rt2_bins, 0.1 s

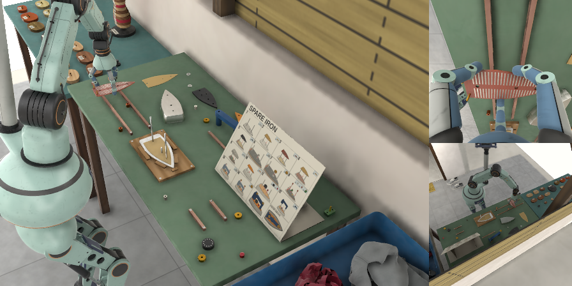R 357 372 75, 0 -1 -100, 82 -58 1, 78, tips 0 -44 146, 26 18 147, -57 33 148. Base. Camera -374 -1370 1246, 46 62 -63, 80 -60 0

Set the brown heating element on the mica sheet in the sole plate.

0 128 111 134 128 128 112 141 128 128 128 128 128 128 128 128 128 128 128 128
